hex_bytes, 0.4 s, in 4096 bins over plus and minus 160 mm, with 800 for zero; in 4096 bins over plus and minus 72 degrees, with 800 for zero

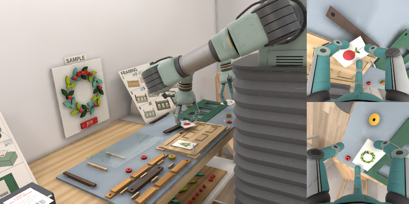R 368 413 1324, 17 97 -15, -73 23 64, 79, tips 0 -43 146, 43 23 147, -44 24 147. L 99 437 1156, -7 99 15, -36 -17 92, 45, tips 0 25 144, 31 -13 146, -31 -13 146. Base. Camera 492, -3 28 96, 100 9 0

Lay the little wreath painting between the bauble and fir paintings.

8008008008008008008D88008008007CD7EE7FB8327E57F26775FA7A47C98705C4C8A800800800800800800800800800800800800
